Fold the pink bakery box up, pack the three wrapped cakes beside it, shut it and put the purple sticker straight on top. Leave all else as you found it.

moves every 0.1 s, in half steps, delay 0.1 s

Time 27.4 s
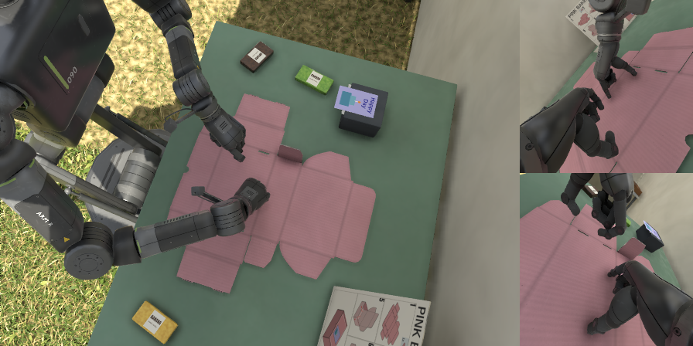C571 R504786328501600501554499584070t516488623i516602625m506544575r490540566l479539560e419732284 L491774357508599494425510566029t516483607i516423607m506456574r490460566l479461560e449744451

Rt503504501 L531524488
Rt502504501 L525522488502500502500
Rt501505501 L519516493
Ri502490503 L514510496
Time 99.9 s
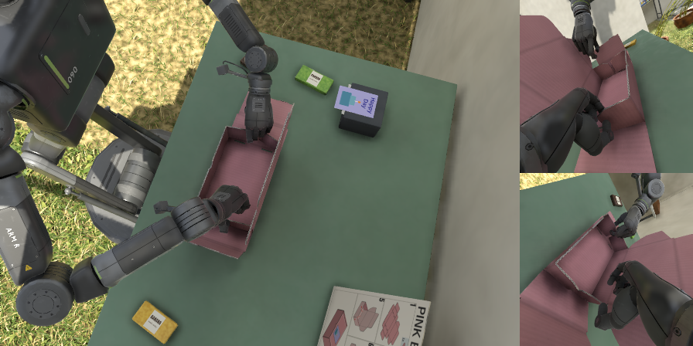C571 R494758310526594479533512594024t516519607i517572608m506544572r490541563l479539556e408713260 L504780371492595471499529596000t517463605i519449608m506455563r490458556l478459551e468725470

R468458442530506512500r500500502l500500502
R465474436532508514500r500500502
R463480437534508513500l500500502
R461480435534506513500
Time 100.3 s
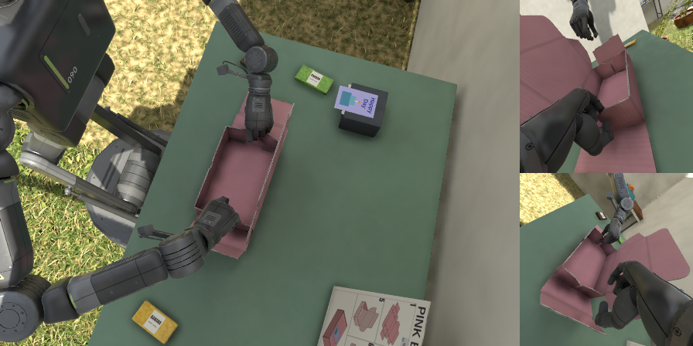C571 R486748299518598498537495593021t516522606i517572608m506544574r490541565l478539558e399706254 L504780371492595471499529596000t517463605i519449608m506455563r490457556l478458551e468725470

R461482437532506514500
R471484450528506512500
R484492474
hold
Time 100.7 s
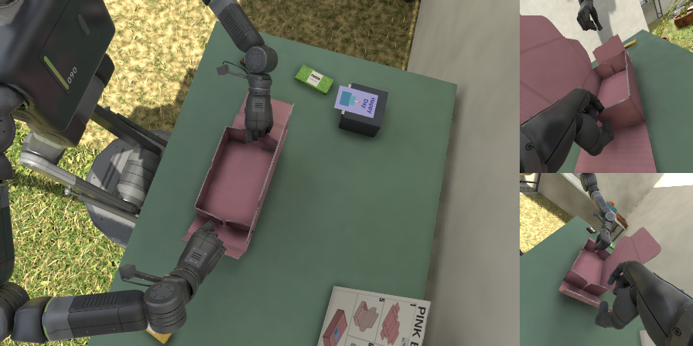C571 R478744287509597521543477587021t516522606i517572608m506544574r490541566l478539560e390703251 L504780371492596472499528596000t517463605i519449608m506455563r490457556l478458551e468725470

hold
hold
hold
hold
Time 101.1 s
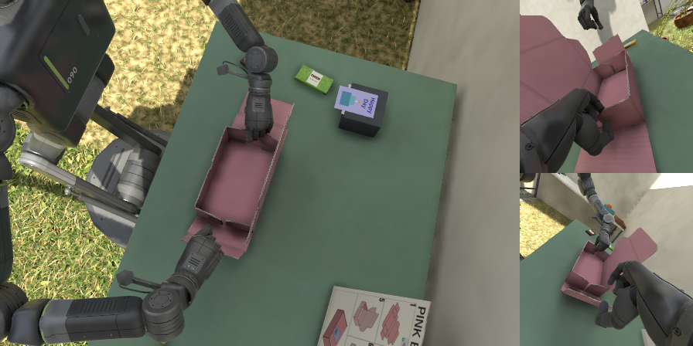C571 R477744286508597523543476587021t516522606i517572608m506544574r490541566l478539560e390703251 L504780371492596472499528596000t517463605i519449608m506455563r490457556l478458551e468725470

R502500502
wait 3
Rt501499503i500502505m500500503 Lt502491497i503512490
Rt501491513i500512514m499502520
Rt501479517i501525516m498523541
Rt499471513i505525511m499547544
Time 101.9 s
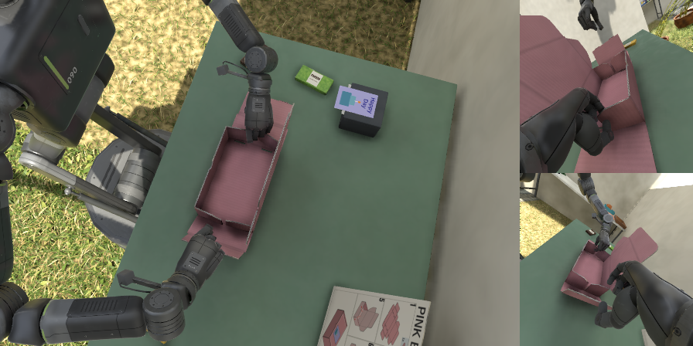C571 R478744286508597523543476587026t517519611i517576615m506543581r490541566l478539560e390703251 L504780371492596472499528596000t517463605i519449608m506455563r490457556l478458551e468725470

Rt499476504i506519502m501558528
Rt498487499i505508499m502534510
Rt499495499i503503499m501520501
hold
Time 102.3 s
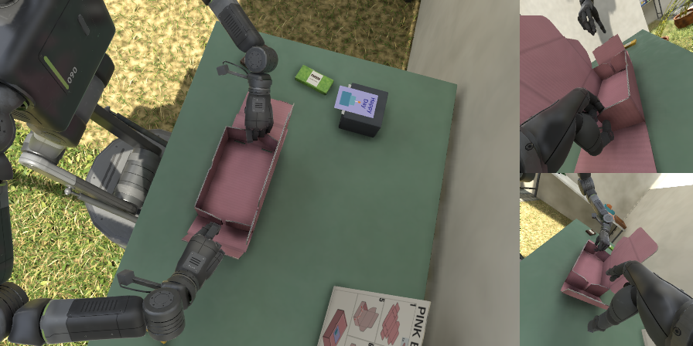C571 R478744286508597523543476587096t516490623i522603625m506599626r490541566l478539560e390703251 L504780371492596472499528596000t517463605i519449608m506455563r490457556l478458551e468725470

hold
R497506492502502500500t500508501i500497500m500497499
R494514483t500511501i500492500m500490499
R493518477502502502500t499513501i500490500m500488500
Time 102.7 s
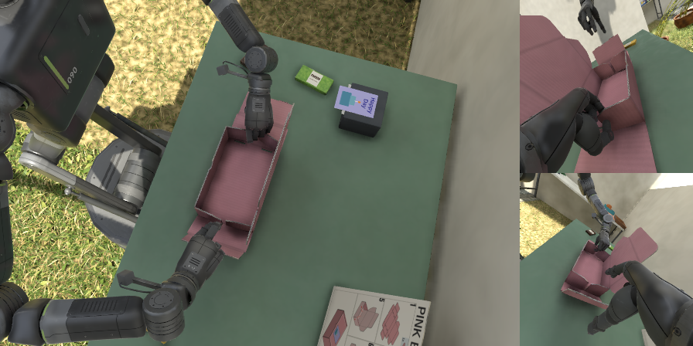C571 R477745286509597523543476587096t516490624i524602626m506605625r490541566l478539560e390703251 L504780371492596472499528596000t517463605i519449608m506455563r490457556l478458551e468725470

R493516477t499513500m500487500
R493516479502502500500t500512500i500492499m500487500
R493516479502502500500t500512500i500489500m500488500
R495516477502502500500t500513500i500489500m500488500
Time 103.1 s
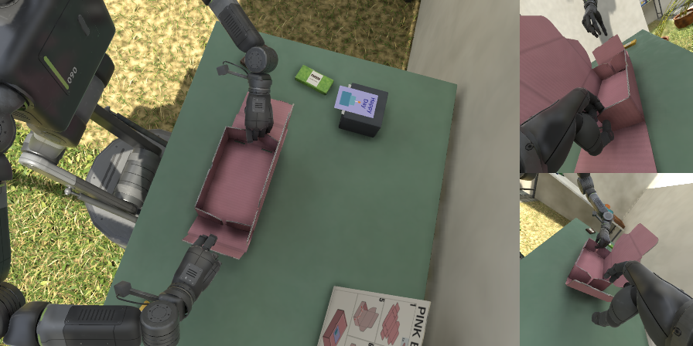C571 R476749281509597525545474586068t515507624i523591625m506589625r490541566l478539560e388703251 L504780371492596472499528596000t517463605i519449608m506455563r490457556l478458551e468725470

R495516477t500511500i500488500m500488500
R493518479502502502500t500509500i500488500m500488500e496496499
R493520481502502502500t500507500i500489500m500495500
R496536488506502499500t500502500i500495500m500495500
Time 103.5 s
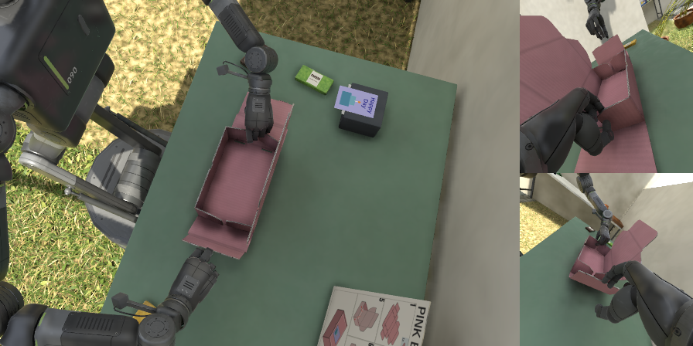C571 R474753276509596526546473585039t515520624i523575626m506573625r490541566l478539560e387704251 L504780371492596472499528596000t517463605i519449608m506455563r490457556l478458551e468725470

R500556500512500496500t500503500i500497500 Li503513489
R506562513514500496500t501505499i500497499m500496499l501500499
R512554529511500494500t500501500i500499500m501499500l501500500
R518532542509496495500t500501500
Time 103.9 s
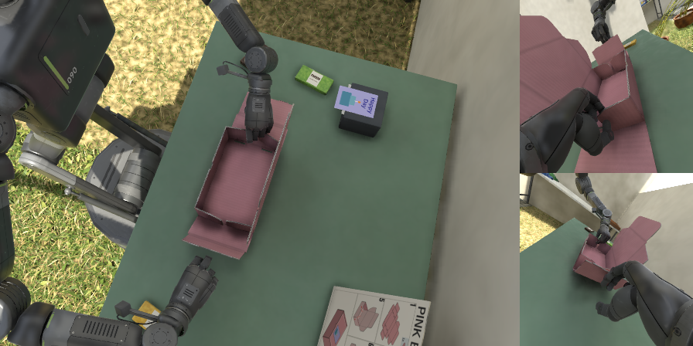C571 R474763276511594533546466582029t515525624i523569625m506568625r490541566l478539560e389709254 L504780371492596472499528596000t518463605i519449608m506455563r490457556l478458551e468725470

R521512550507492493500t500499500
R524502553507490493500
R522500553507490493500
R522494555507494495500
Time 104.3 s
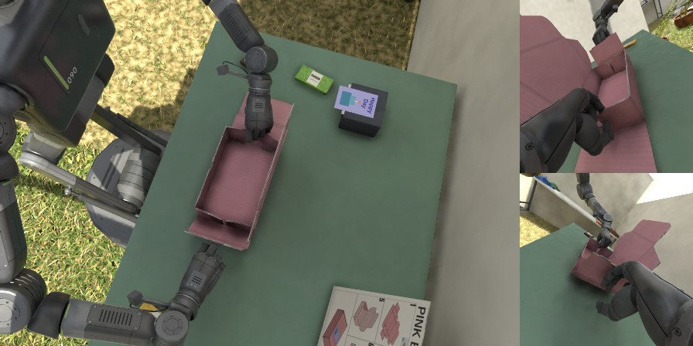C571 R478767286513591540540459582028t515525624i523569626m507568625r490541566l479539560e393716259 L504780371492596472499528596000t518463605i519449608m506455563r490457556l478458551e468725470

R522490557508498497500m499500500e514512510
R520488558e511508507
R520488554e511508507 Lt502492498
R520492556m500501500e514510510
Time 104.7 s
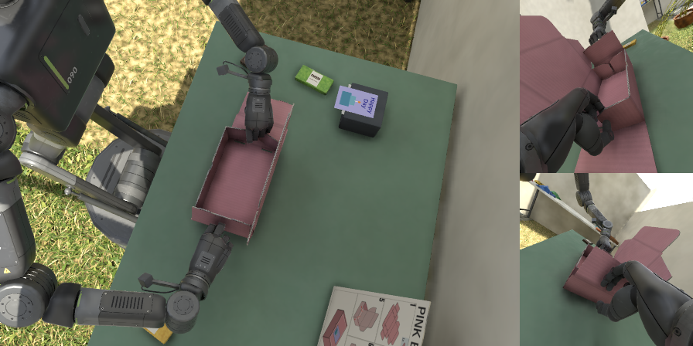C571 R483766298514588544537454581028t515525624i523569626m506568625r490541566l479539560e396719261 L504780371492596472499528596000t518463605i519449608m506455563r490457556l478458551e468725470

R520498556e514512512
R516506544e514512512
R513510533e512512510
R512520527i501505501e514512512
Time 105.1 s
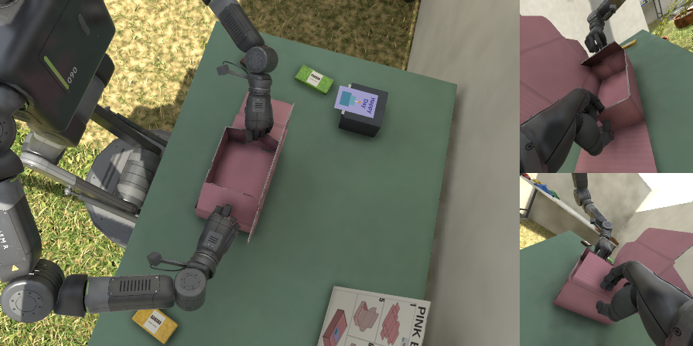C571 R487765308515588544537454581026t515525624i523564624m506567625r490541566l479539560e399721263 L504780371492596472499528596000t518463605i519449608m506455563r490457556l478458551e468725470

R513526522494500501500i501505501
R508526517482500501500i501502500m501504502
R504522512469500498500i500499500m501503502
R499522510465502495500m500502501
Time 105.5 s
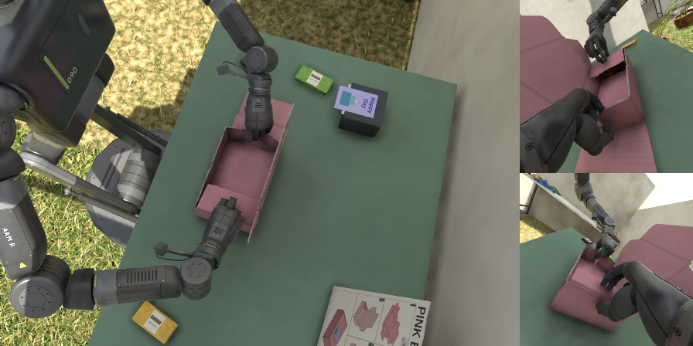C571 R489769313515591540537458583030t515524624i524570626m506569624r490541566l479539560e401722265 L505780371492596472499528596000t518463605i519449608m506455563r490457556l478458551e468725470

R497524508463504495500t500506499i499497499m500498499r500500499l500500499
R497528506463504493500t501509499m499496499r500500497l500500498
R499528506467504493500l500500497
R499526506475504491500i500498500r500500497
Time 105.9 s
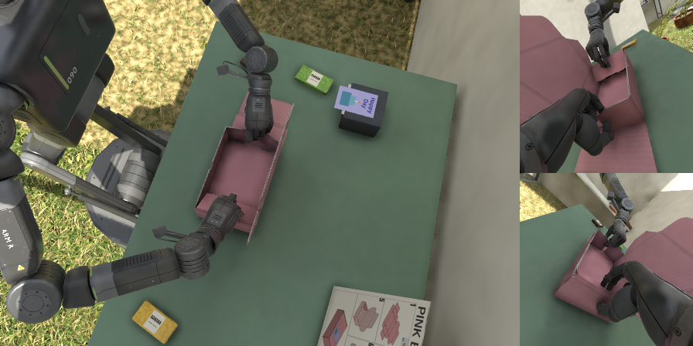C571 R489773314519597514537479591029t515524624i523567625m506568624r490541565l479539559e401719262 L505780371492596472499528596000t518463605i519449608m506455563r490457556l478458551e468725470

R499522504482502490500t501509498i500497500m500499500r500500497l500500497
Rt501510498
R498508502498500498500t501509498i500498500r500500497l501501498
Rt502506499i500499500r500500497l501501498
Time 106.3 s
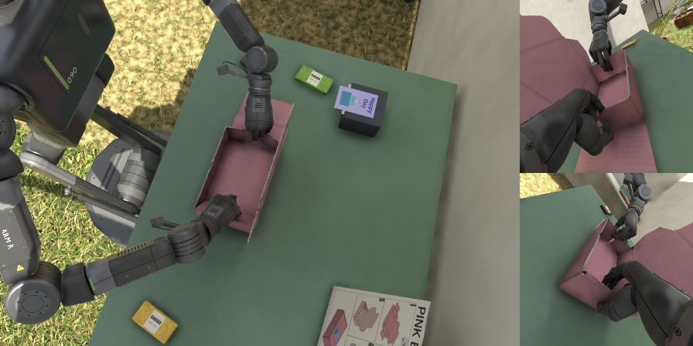C571 R489777313526597501538489592026t514526624i523566625m506566624r490540561l479539555e400719262 L505780371492596472499528596000t518463605i519449608m506455563r490457556l478458551e468725470

Rt502504499i500501500m500501500r500501498
R500506502500500502500t502506499r499501500l500501500
R500506500501500508500t503516496i499495499m500496499
R500508498502500516500t503517496
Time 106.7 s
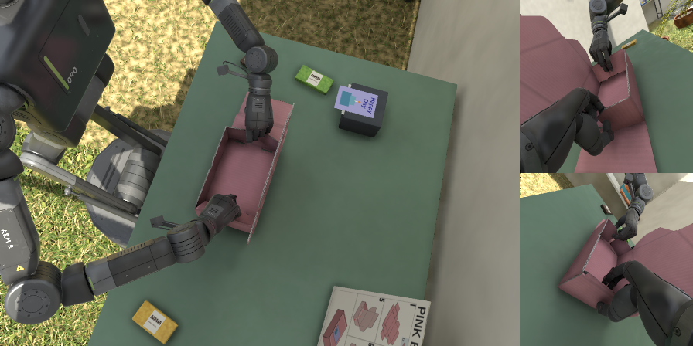C571 R489777314526597501538489592027t514525624i523567625m506567624r490541559l479540553e400719262 L505780371492596472499528596000t518463605i519449608m506455563r490457556l478458551e468725470

R497506496t503518495i499493498m500494498
R497504496t503518495i500494498m500494498
R497504494t504519495i500494499
R495506493500500502500t504519494m500494498
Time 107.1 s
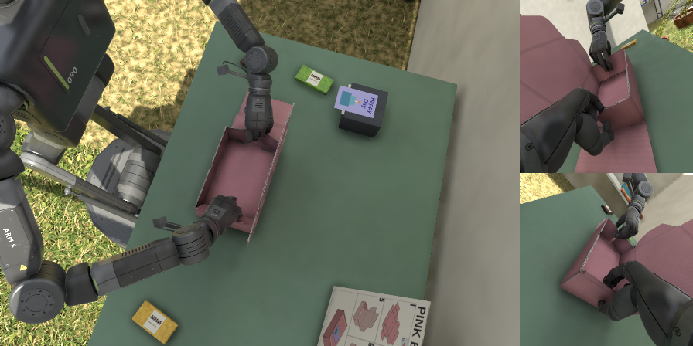C571 R489777313520598501538491592020t514529623i523563624m506564624r490542559l479541554e402719262 L505780371492596472499528596000t518463605i519449608m506455563r490457556l478458551e468725470

Rt504521494i499492498m500493498
R495508495t504521493i499490497m499491497l500500499
Rt504522493i499489497m499490497r500500499
R495510495t504524492m499490496
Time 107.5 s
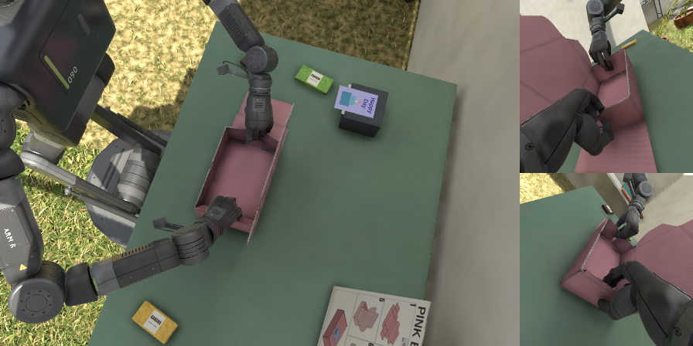C571 R489777313520598501538492592017t514531624i523563625m506563624r490542559l479541554e402719262 L505780371492595472499528596000t518463605i519449608m506455563r490457556l478458551e468725470

Rt505525491
Ri498489496m500490495
R495510497t505526490m500489495r500500499l500500499
Lt502492499i503513488
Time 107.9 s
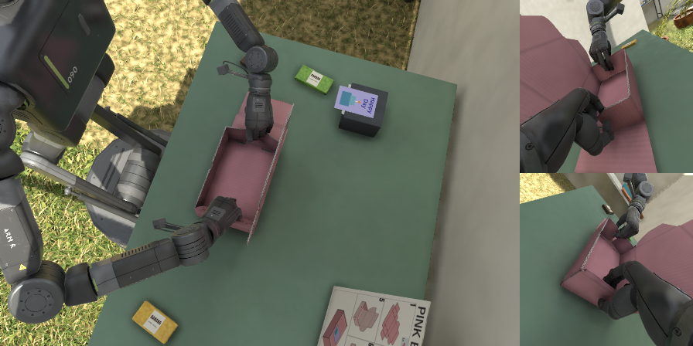C571 R489777312520598501538492592016t514532624i524562625m506562624r490543558l478541553e402719262 L505780371492596472499528596000t518463605i519449608m506455563r490457556l478458551e468725470

Rt505528489i498488496m499488495
R495510497
Rt506529487i498487495m499487494r500499499l501501499
R495508495508500497500
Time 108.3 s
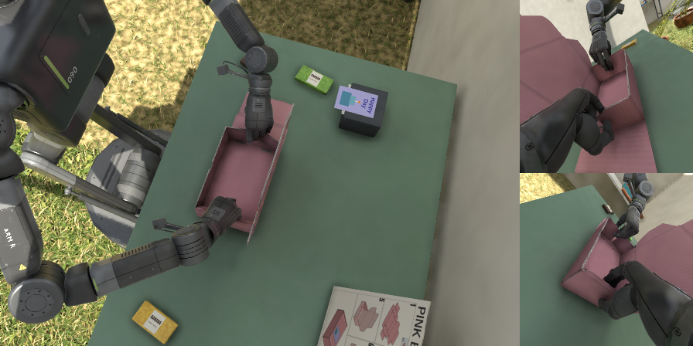C571 R489778312520598501538492592015t514532623i523562625m506562624r490543557l478541552e402719262 L505780371492596472499528596000t518464607i519450607m506455563r490457556l478458551e468725470

R493506493513498490500t506530486i498486494r500500499 Lt502490496
R493504491516496488500
R493502491516496488500
R493500493519496489500t506529488m500486493r500499499
